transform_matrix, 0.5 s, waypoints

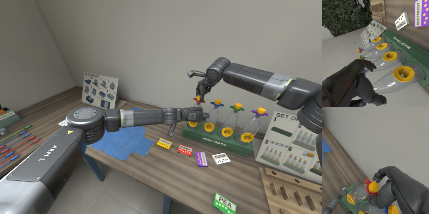R 637 -223 306, 0 0 -100, 100 -9 0, 45, tips 15 17 124, 24 77 126, 7 77 125, -10 41 66, -21 39 59. L 583 -201 235, 86 -35 -37, 38 92 0, 86, tips 15 4 124, 23 -97 126, 6 -97 125, -10 -40 66, -21 -39 59. Base. Head 0 36. Camera 84 -2 647, 80 0 -59, 0 -100 0
right matrix: 0.094 0.996 0.001 0.637 0.996 -0.094 -0.003 -0.223 -0.003 0.001 -1.000 0.306; gripper: 0.045; thumb: 0.015 0.017 0.124; index: 0.024 0.077 0.126; middle: 0.007 0.077 0.125; ring: -0.010 0.041 0.066; little: -0.021 0.039 0.059
left matrix: -0.344 0.382 0.858 0.583 0.143 0.924 -0.355 -0.201 -0.928 0.001 -0.372 0.235; gripper: 0.086; thumb: 0.015 0.004 0.124; index: 0.023 -0.097 0.126; middle: 0.006 -0.097 0.125; ring: -0.010 -0.040 0.066; little: -0.021 -0.039 0.059
base: 0.000 0.000 0.000
head: 0.002 0.627

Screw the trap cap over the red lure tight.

right matrix: 0.371 0.929 -0.003 0.639 0.929 -0.371 0.001 -0.223 0.000 -0.003 -1.000 0.307; gripper: 0.051; thumb: 0.015 0.014 0.124; index: 0.024 0.079 0.125; middle: 0.007 0.080 0.125
left matrix: -0.344 0.383 0.858 0.583 0.143 0.924 -0.355 -0.201 -0.928 0.001 -0.372 0.235; index: 0.023 -0.097 0.125; ring: -0.010 -0.040 0.065
head: 0.004 0.629
